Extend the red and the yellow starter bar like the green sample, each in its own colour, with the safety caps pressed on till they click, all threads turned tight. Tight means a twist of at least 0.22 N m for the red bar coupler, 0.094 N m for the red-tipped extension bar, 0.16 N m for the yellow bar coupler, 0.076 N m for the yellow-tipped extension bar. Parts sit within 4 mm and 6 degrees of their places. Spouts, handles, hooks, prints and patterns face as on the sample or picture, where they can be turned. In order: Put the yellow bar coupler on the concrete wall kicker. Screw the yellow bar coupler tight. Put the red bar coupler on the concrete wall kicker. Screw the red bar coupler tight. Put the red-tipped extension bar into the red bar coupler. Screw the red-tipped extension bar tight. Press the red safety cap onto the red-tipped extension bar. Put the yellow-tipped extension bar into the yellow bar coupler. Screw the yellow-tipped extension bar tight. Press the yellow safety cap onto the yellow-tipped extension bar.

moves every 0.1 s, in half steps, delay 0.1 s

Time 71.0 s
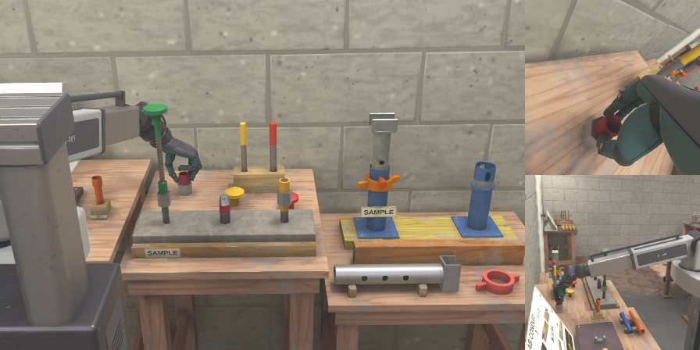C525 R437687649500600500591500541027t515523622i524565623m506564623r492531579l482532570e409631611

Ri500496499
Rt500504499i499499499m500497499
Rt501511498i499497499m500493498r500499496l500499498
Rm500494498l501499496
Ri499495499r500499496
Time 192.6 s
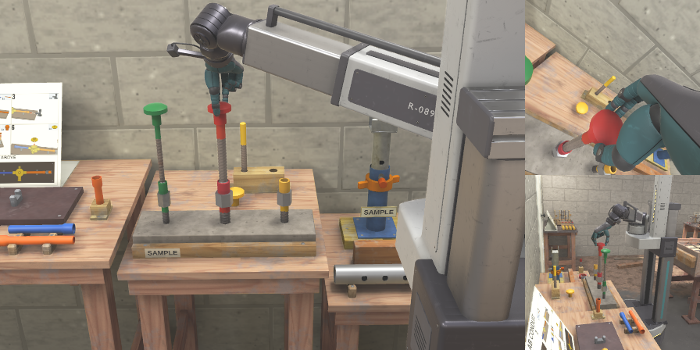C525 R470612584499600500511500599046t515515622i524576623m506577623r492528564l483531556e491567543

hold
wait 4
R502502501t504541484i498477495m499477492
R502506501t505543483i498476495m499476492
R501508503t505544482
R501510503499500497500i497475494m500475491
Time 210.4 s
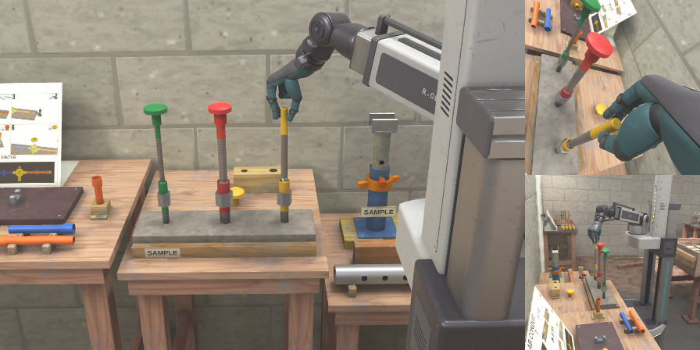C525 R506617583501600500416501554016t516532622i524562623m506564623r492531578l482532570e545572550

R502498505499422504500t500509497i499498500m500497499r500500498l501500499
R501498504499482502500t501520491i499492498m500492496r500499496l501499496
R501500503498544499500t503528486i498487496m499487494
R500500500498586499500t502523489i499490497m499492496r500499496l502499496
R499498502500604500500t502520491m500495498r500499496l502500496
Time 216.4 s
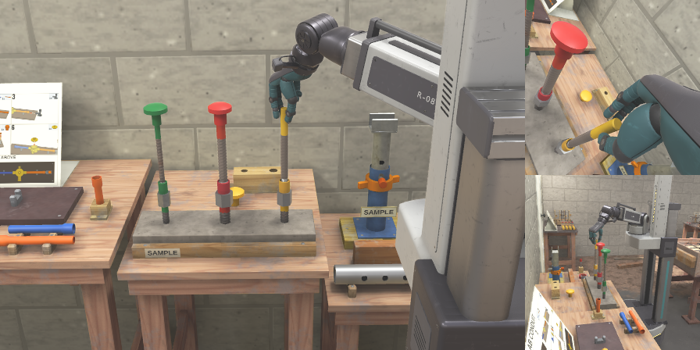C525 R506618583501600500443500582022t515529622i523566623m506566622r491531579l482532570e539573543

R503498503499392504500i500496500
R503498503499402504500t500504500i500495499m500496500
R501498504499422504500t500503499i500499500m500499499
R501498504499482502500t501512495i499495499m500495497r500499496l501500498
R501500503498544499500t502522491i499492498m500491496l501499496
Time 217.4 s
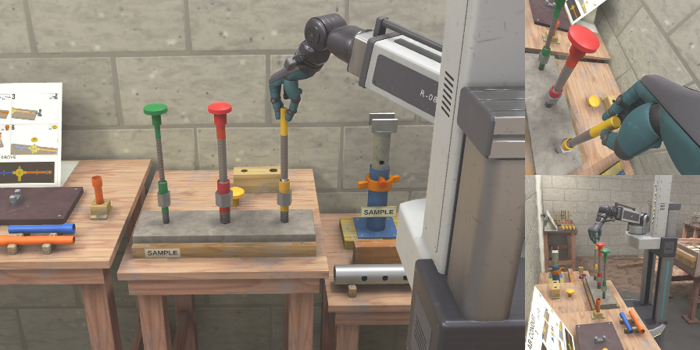C525 R507618583500600500444500583008t514535621i523559622m506557620r491530573l484531563e543573546

R499498504503610499500t505518493i499493498m500496499r500499496l500499496
R499498504503612499500t505514495i499495499m500498500r500499496
R499498504503612499500t505510496i500497499m500499500r500499496
R499498504501612498500t504508498i500499500m500501500r500500496l500501499
R499498504501608498500t503505499i500499500
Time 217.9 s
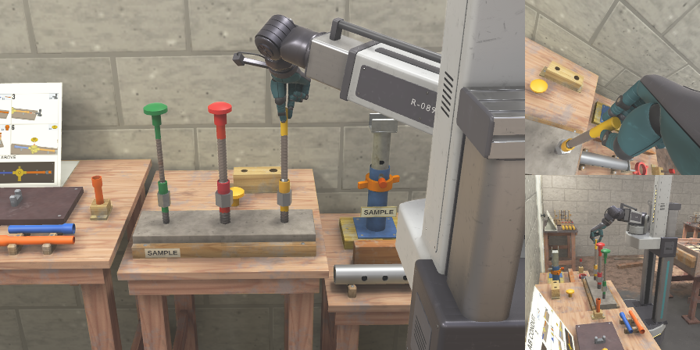C525 R506618583500600500548500588009t514534622i524559622m506558621r492528568l483530558e516572542

R499498504501598498500t501502500i500499500r500500501l500500501
R499498504501578498500t500500499i500499500m500499500l500499501
R501498504501518498500t500499500i499500500m500499500
R501500503498456499500i499501500m500499500
R504500501498416499500t500499500m500500499
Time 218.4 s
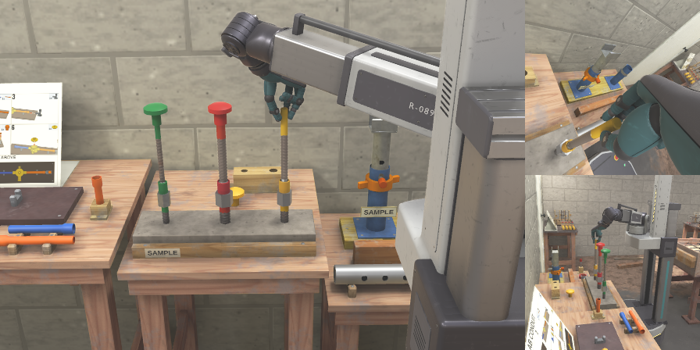C525 R506618583500600500575500566012t514533622i523560622m506560622r492528569l483530558e507572547

R501500503500398500500t500497499i500504500m500502499
R501500503499392502500t501495500i500506501m500506500r500501503l500500502
R503500503499390502500t501496500m500508501l500501507
R504500501499390502500i501503500m500506501r500502507l500501507
R504498501499392504500t501500500m500501501r500502505l500501506
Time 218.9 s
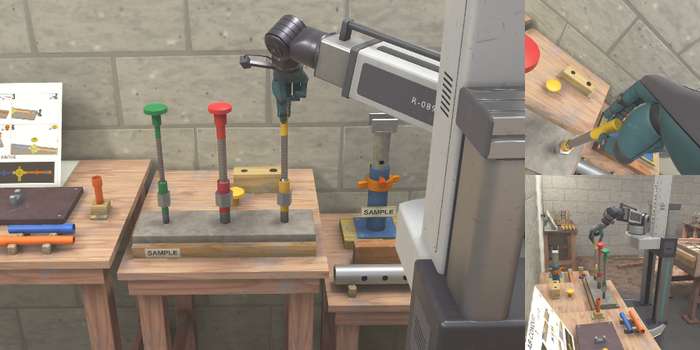C525 R506618583501600500498500600023t514529622i523566623m506566622r492529572l483530562e526573540

R503498503499392504500r500502504
R503500503499390504500t500502500i500497500m500500501r500501503l499502506
R503500503499390504500t500505500i500496500m500497500
R501498503499394504500i500495500m500495500
R501498503497402503500t500504500i500496499l500501501
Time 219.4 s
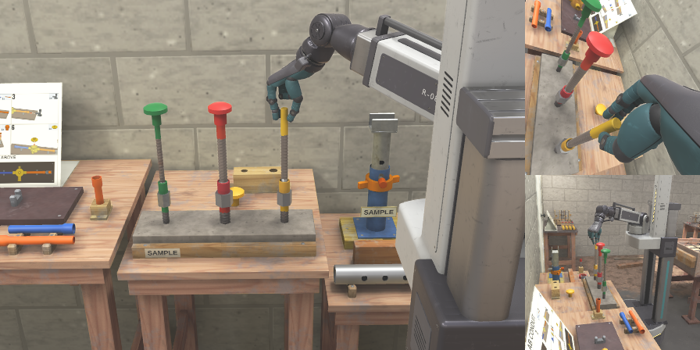C525 R506618583501600501415500553018t515531622i524563623m506566623r492531578l482532570e545573550

R503498503497424503500t500500499i500499500m500499500
R502498505497484501500t500508497i499497499m500498498r500500498l501500499
R501500503498546499500t501519492i498492498m500492496r500499496l501499496
R500500500498584499500t503529486i497485495m499486493
R500500500500602500500t506536480i497482493m499485492r500499496l502499496
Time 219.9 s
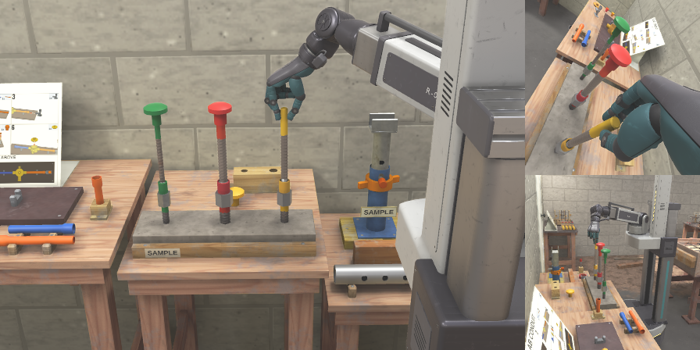C525 R506618583500600500408500538009t514534621i523559622m506558620r492531576l482532568e547573558

R499500502500610500500t506534481m499488494r500499496l502500496
R499498502502610501500t507532483i498483494m500490496r500499496l502500496
R499498504503610499500t506529485i498484494m500491496r500499496l501499496
R499500504503612499500t506526487i498486495m500493496r500499496l500499496
R499500504503612499500t506522490i498489497m500494497r500499496l500499496
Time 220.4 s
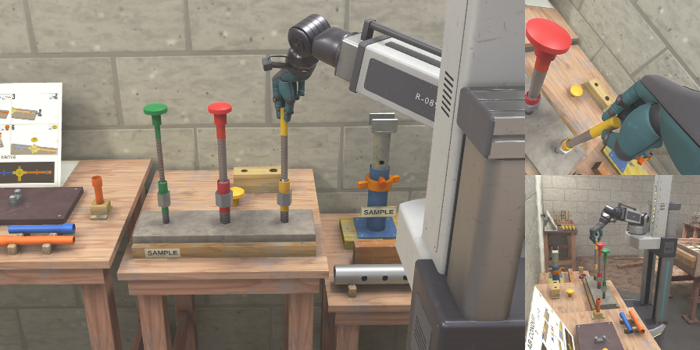C525 R506618583500600500480500598007t513536621i524558622m506557620r492529571l484531562e536573541

R499498504501612498500t506518492i498492497m500496498r500499496
R499498504501612498500t506516494m500497499r500499496l500501498
R499498504501610498500t504511496i499494498m500498499l500501499
R499498504501598498500t501504499i500498500m500499500r500500501l500500501
R499498504501576498500t500500499i501500500m500500499
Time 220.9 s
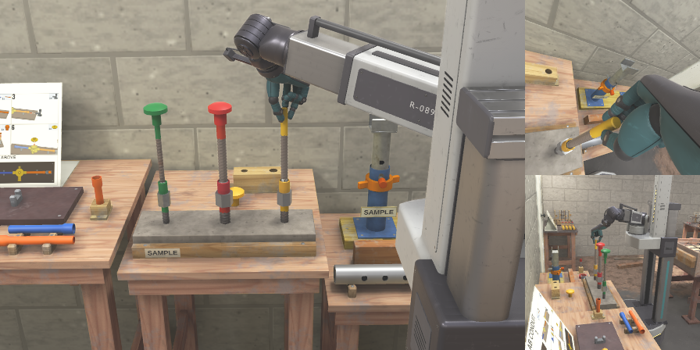C525 R506618583500600501571500571009t513535621i523559622m506558621r492528566l483531557e511572545

R501498504499518497500i500501500m500500499
R501500504498458499500t501500499i500501500m500500499
R501500503497416501500t501499500i500502500m500500499
R501500503499398502500t501498500i500503500m500502500
R503500503500392500500t502495501i500506501m500506501r500501502l500500502
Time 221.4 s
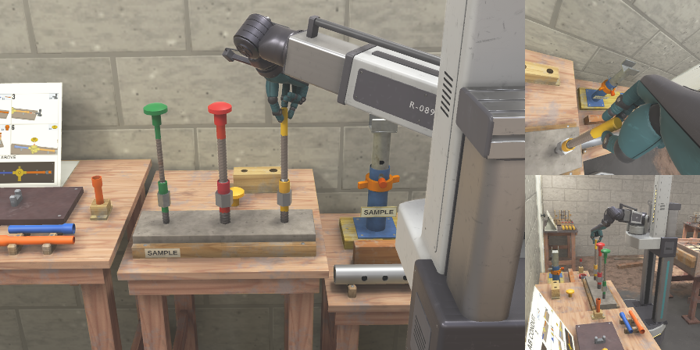C525 R506618583500600500555500584013t512533620i524561623m506561620r492528568l483530559e511572545

R503500503500392500500t502495501m500508502r499502505l500499505
R502500501499392502500t502497501i500503500m500506502r499502506l499501508
R504498501499390504500m500502501r499502506l500501506
R504498501499390504500m500499501r500501503
R503500503499392504500t500502501i500497500m500499501r500501503l500502505
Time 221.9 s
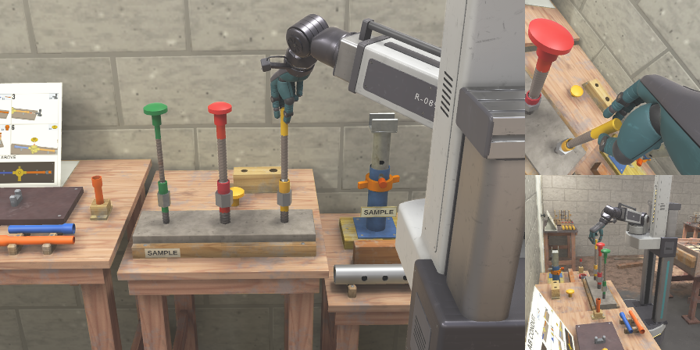C525 R506618583501600500459500591024t515528622i524566623m506568623r491530576l483531566e535573541

R503500503499392504500t500505500i500495499m500496500
R503500503497392503500m500495500
R501498503497402501500t500505500i500497500m500494500
R501498503497418501500t500503499i500501500m500498499
R501500503497450503500t502516494i499495499m500494497r500499497l500500499
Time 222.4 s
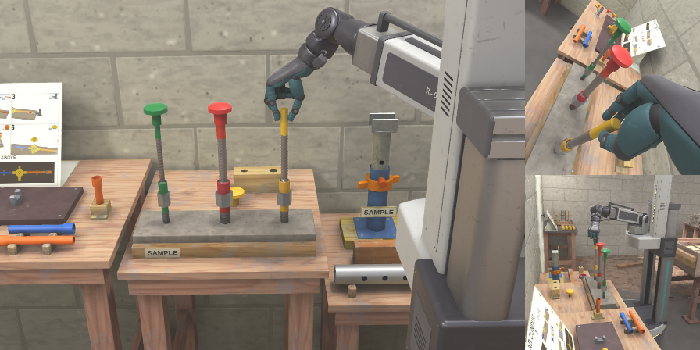C525 R506618583500600501403500522015t515532622i524561622m506562623r491531578l482532570e547573558

Rt503528486i498488496m499489493r500499496l501499496
Rt503529485i498487496m499488494r500499496
Rt503525488i498490497m500493497r500499496l502499496
R499498502498506499500t503527486i498489496m500493497r500499496l501500496
R499498502498532499500t503525487r500499496l501500496
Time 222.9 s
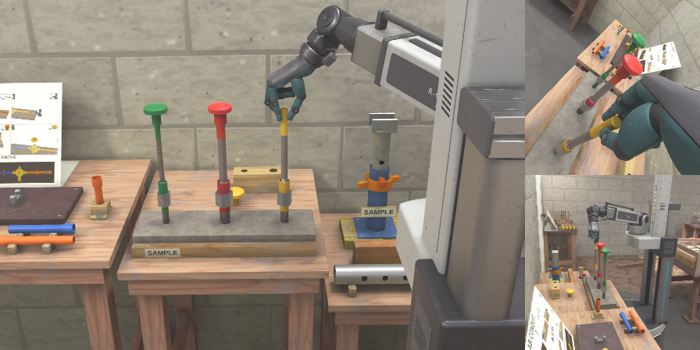C525 R506618583499600501400499509008t516536621i524559622m506557620r492530574l483531564e548573564

R499498502498564499500t502523489i498490497m500494497r500499496l501499496
R499500502498590499500t502521490i498492497m500495497r500499496l501500496
R497500501499604497500t502519491m500496498r500499496
R497500501501610498500t502518493i498493498r500499496l500500498
R499500504502610501500t502517493m500496499r500500496l500500498
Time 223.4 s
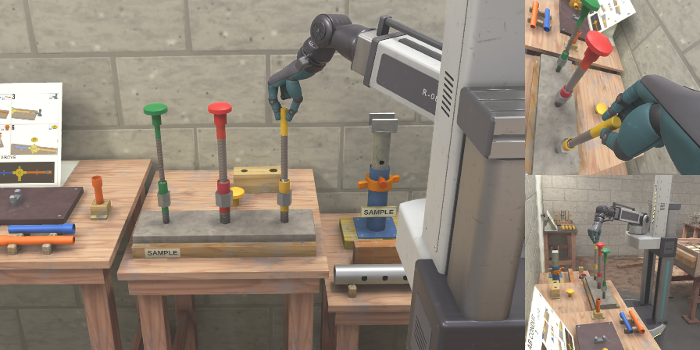C525 R506618583500600500428500570008t515536621i524559622m506558620r492529569l484531559e545573550

R499498504502612501500t503518492r500500496
R499498504501612498500
R499500504501612498500
R499498504503612499500t503517493r500500497
R499498504501612498500
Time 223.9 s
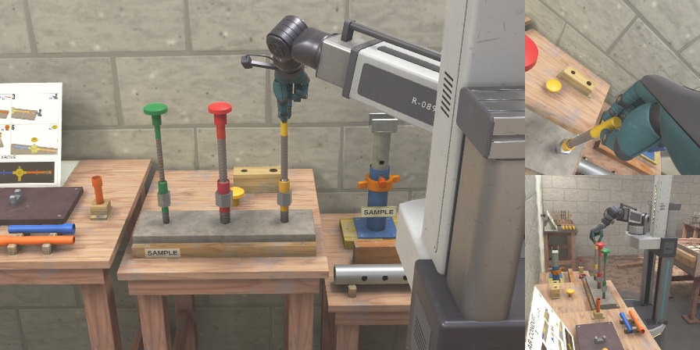C525 R506618583500600500519500598008t515535621i523559622m506558621r492528566l483531557e526573540

R501498504501610498500t502513495i499495498m500497498r500500498
R501498504501600498500t501504499i500498500m500499500r500501500
R501498504501580498500t500499500i500501500m500500499r500500501
R501498504499520497500m500501500
R501498503498458499500t501499500i500501500
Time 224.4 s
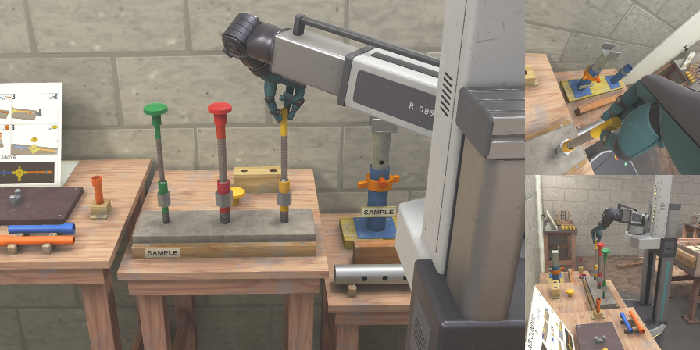C525 R506618583500600501584500554011t514534621i523560622m506560621r492529566l484531557e505572549

R504500501498416499500i500501500m500501500
R503500503500398500500t501498500i500503500m500502500
R501500503499392502500
R501500503499392502500t500498499i500501499m500502500
R504500501499392502500i500499499m500499500
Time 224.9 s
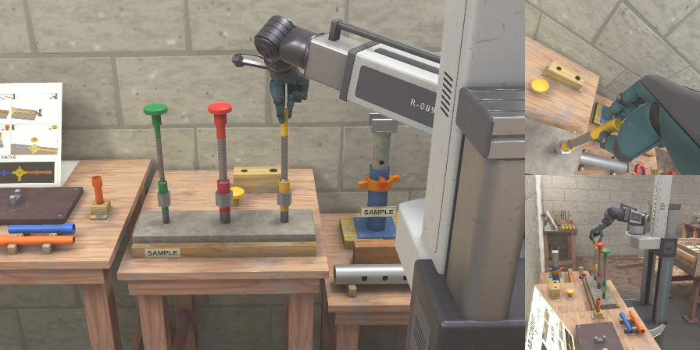C525 R506618583501600500518500598016t515532621i523563623m506562621r492528566l484531557e521573541

R504500501499392502500t500498500i501500500m500501501r500500503l500500502
R503500503499390504500i500501501
R503498503499390504500t500499501i500505501m500502501r499503511l499502514
R503498503499392504500t500503501i500500501m500498501
R501500503497394503500i500496500m500497501l499502510
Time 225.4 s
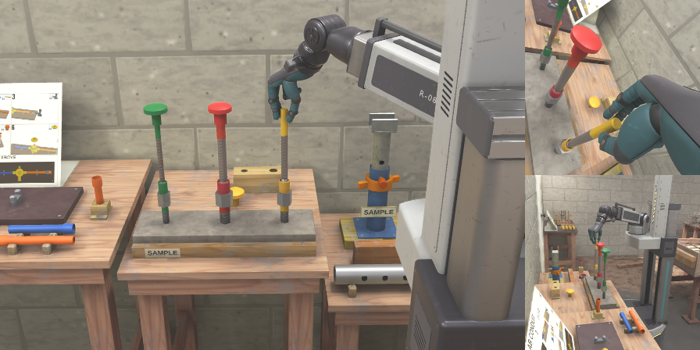C525 R506618583500600501427500569020t515530621i523565623m506564622r492530574l483531564e543573546

R501500503497402501500t500504501
R501498504497422501500t500503499i500498499m500499499
R501500503497482501500t501513495i499495499m500495497r500499496l500500498
R501500503497546501500t502522490i498491497m500491495l501499496
R502500501497586501500t502522490r500499496
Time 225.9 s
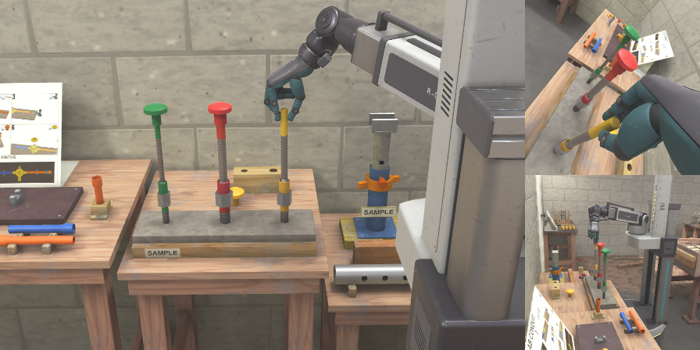C525 R506618583500600501403500524010t515534621i523560622m506558621r491531577l482532569e548573561

R500500500498604499500t503520492i499491497m499493498r500499496l502499496
R499498502500610500500t503524490i499488497m499492497r500499496l501500496
R497498501502610501500t504525489i498487496m499491496r500499496l501500496
R499500502503610499500t504524490i498489497m500492497r500499496l501499496
R499500504501612498500t504519492i498492498m500494498r500499496l501500496
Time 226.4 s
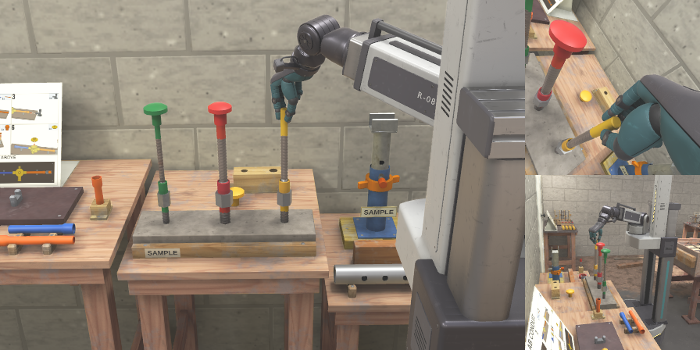C525 R506618583500600500461500592007t514535621i523559622m505556621r492530572l483531562e540573543

R499498504500612500500t504515494i499494498m500497498r500499496l500500496
R499498504501612498500t503511496i499496499m500498499r500499496
R499498504501612498500t503508498i500498500m501500500r500500496l500500498
R499498504501610498500t502505499i500499500r500500497
R499498504501600498500t501502500m500499500r500500501l500500501
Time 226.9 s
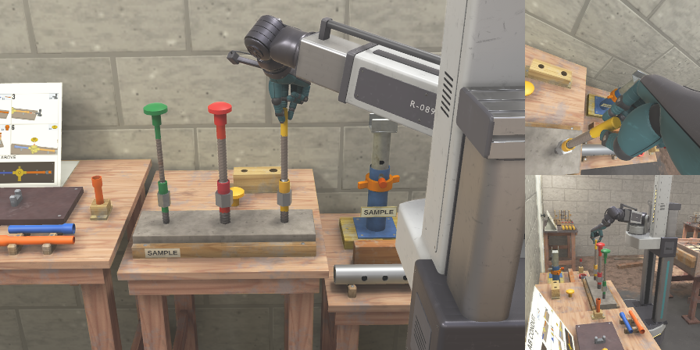C525 R506618583499600500564500577010t514534622i523560622m506558622r492528566l483531557e511573544

R499498504501578498500t500500499i500499500m499499499r500500502
R499500504499520497500i499500500m499499499
R501500504499458497500t501499499i500501500m500500499
R503500503498416499500
R502500501499398502500t501497500i500503500m500502499
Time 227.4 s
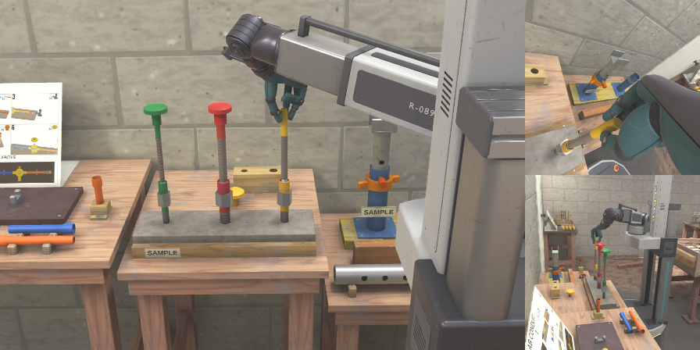C525 R506618583501600500563500578013t514532621i523561622m506559621r492528568l483531558e511573545

R501500503499392502500t501495500i500505500m500506500r500501503l500500503
R501500503499392502500t501496500m500508501r500502505l500500505
R501500503499392502500t500498501m501506502r500502505l499501509
R504498501499392502500m501502501r500502506l499501509
R504498501499390502500r500501503
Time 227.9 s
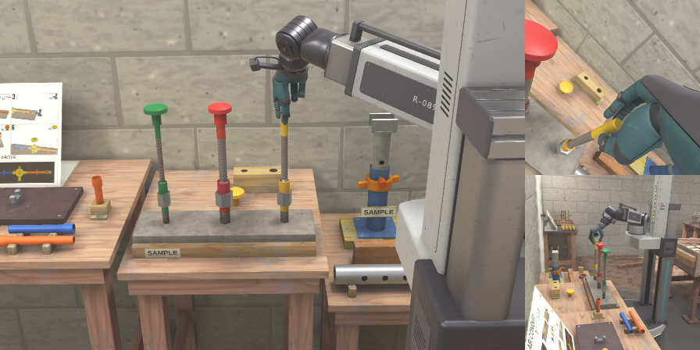C525 R506618583501600500479500598023t515528622i523565622m506567622r492530573l483531565e530573540

R503500503499390504500t500502500i500501500r500501503l500501505
R502500505499390504500t500506500i500498500m500496500
R502500505497394503500
R501498503497402503500t500505500m500496500
R501498503497424503500t500499499i500498500m500496500
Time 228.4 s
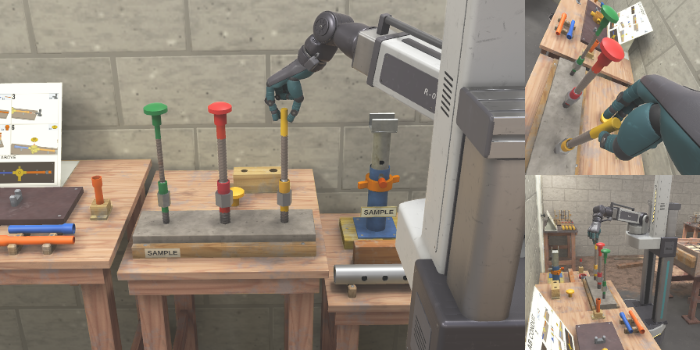C525 R506618583500600501404500529016t515532623i523564622m507563623r492532578l482532570e547573558

R501500503497484501500t500499499i500498500
R501500503498544499500i500498500
R502500501498584499500i500497500
R502500501498602499500t501509498i500498500m500497499r500499499l500500499
R502500501500610500500t502521492i499493498m499491496r500499496l501499497
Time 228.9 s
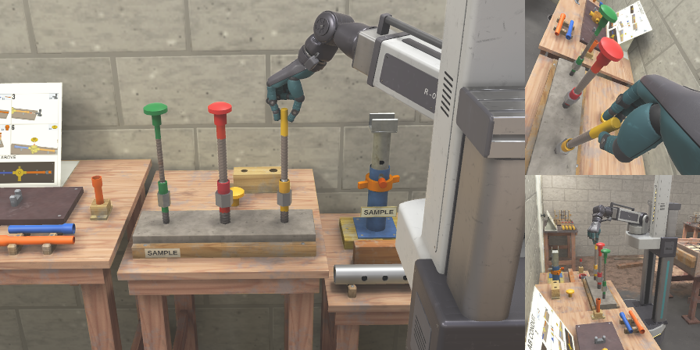C525 R506618583500600500416500554015t515531622i523561622m506560623r492532578l482532570e547573554

R499500502503612499500t504532485i498487496m499485493l501499496
R499500502503612499500t503523490i499491497m499489495r500499496l502499496
R499498504503610499500t503521491r500499496l502500496
R499498504501610498500t503520492r500499496l502500496
R499498504501612498500t503518492i498493498m500491496r500499496l501499496
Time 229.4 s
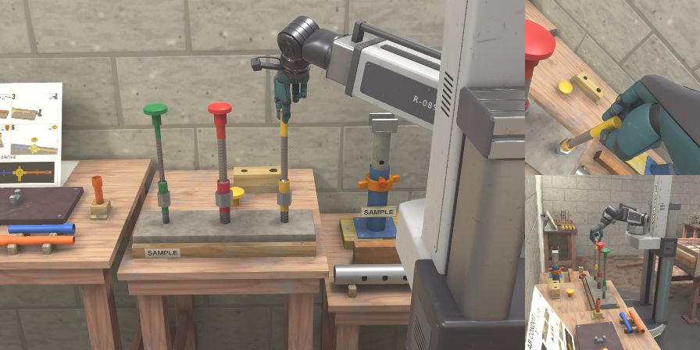C525 R506618583500600500500500600008t515535621i524559622m506558622r492530573l483531564e531573540

R501498504501612498500t503517493i498494498m500492496r500499496l500499496
R501498504501610498500t502512496i499496499m500494498l501500498
R499498504501600498500t500504499i500498500m499498499r500500501l500501501
R499498504501582498500t500499500i501500500m499500500
R501498504499550497500r500501502l500500502
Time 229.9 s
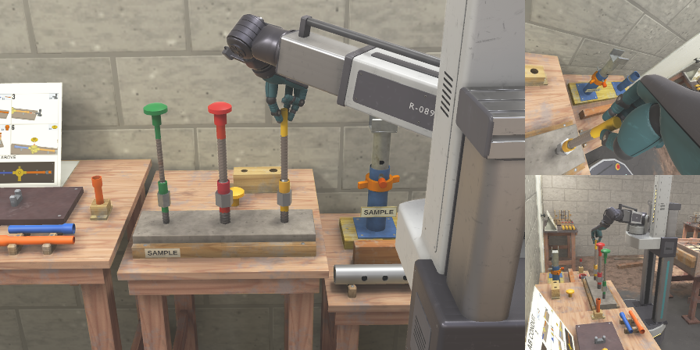C525 R506618583499600501581500559010t514535621i523560622m506559623r492529570l484531561e507573547

Ri500500499m500500499
Rt501499499i500501499m500500499l500500501
Rt501497500i500504500m500502499
Ri500503500m500503500
R501500503500496500500i500502500
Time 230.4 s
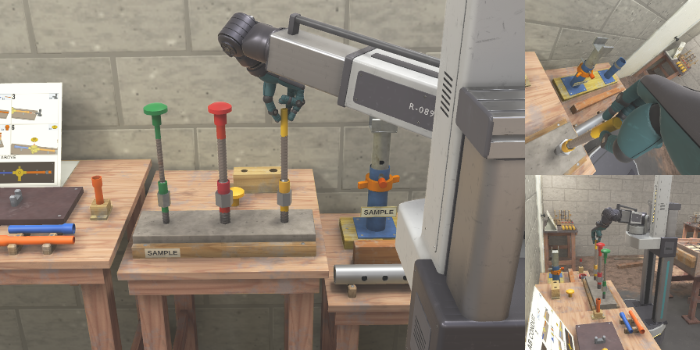C525 R506618583500600500588499547015t515532621i524562622m506561622r492530572l483531563e503573552

R502500501500470500500l500500501
R502500501500438500500t500499500i500501500m501502500r499500503l500500503
R504498501499412502500t500499500m501502500r499501503l499501504
R504500501497398501500i500502501m500502501r499501503l499501504
R504500501499390502500t500499501r500501503l499501504
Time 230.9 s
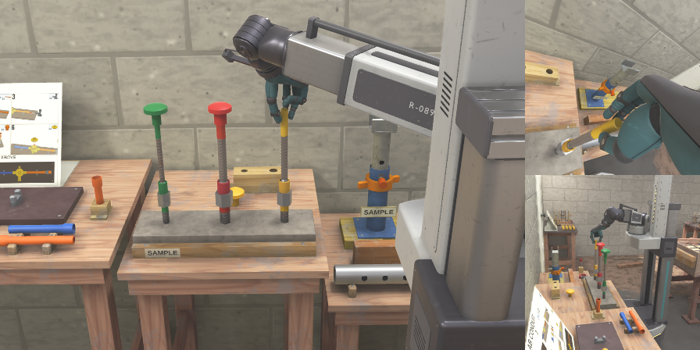C525 R506618583500600500547500588020t515530621i524564622m506565622r491531575l482531566e515573542

R503500503499390502500
R504500501499390502500i500501500m500501500
R503500503499390502500r500500501l500501503
R503500503501390504500
R501498503499390504500t500503500i500498500m500498500
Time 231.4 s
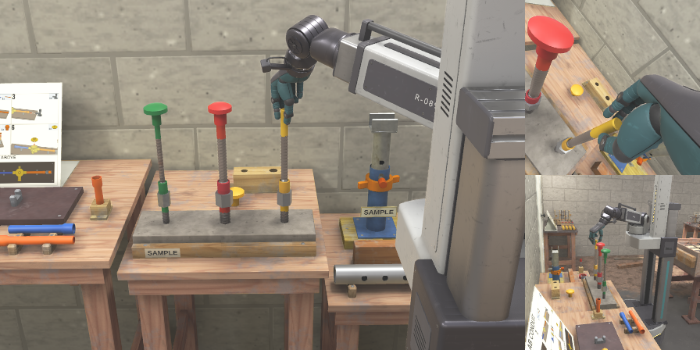C525 R506619583501600500460501592022t515529622i524566623m506566623r491531578l482532570e535573541

R501498503499390504500t500506500i500495500m500495500
R503498503499392504500m500495500
R503498503499402504500t500504498i500498499m500498499r500500499
R502498505497424503500t501514494i499495498m500495497r500499496l501499498
R501500504497484501500t502523490i498490497m500491495l502499496
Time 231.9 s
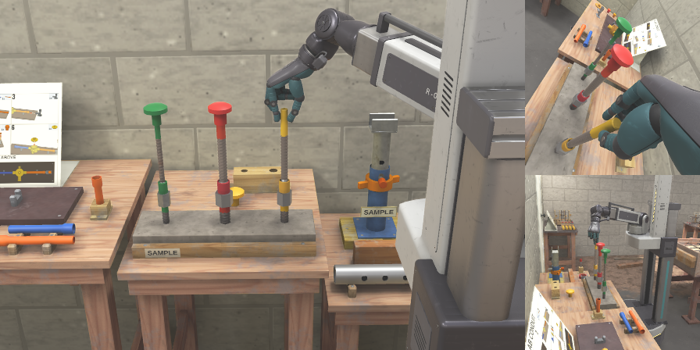C525 R506618583500600501403500523014t516533622i524562623m506562623r491531578l482532570e547573558

R501500503499544502500t502524489i498490497m500490495r500499496
R500498500500584500500t503530484i498487496m499490495r500499496l502499496
R499498502500604500500t504529485m499491496r500499496l501499496
R497498501500610500500t504528486i498486496m499490496r500499496l501499496
R497498501502610501500t504526487i498487496m500492497r500499496l501500496
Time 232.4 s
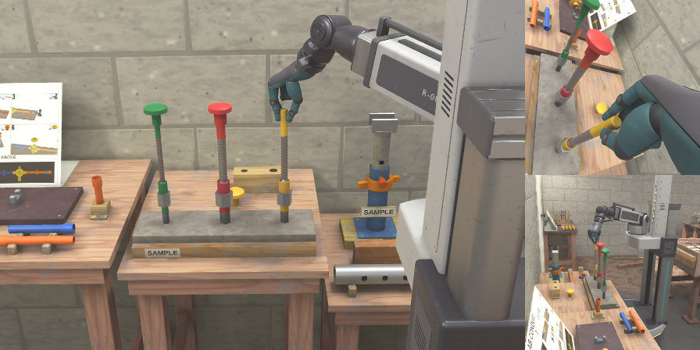C525 R507619583500600500429500570007t515536621i524559622m505557620r492530573l483530564e545574550

R499498504503612499500t504523489i498489497m500493497r500499496l501500496
R499500504503612499500t504518492i498493498m501496498r500499496
R499498504503612499500t504513495i499496499m501499499r500499496l500500497
R499498504503610499500t503509497i499498499m501500500r500499496
R499498504501610498500t503507498i500499500m500501500r500500496
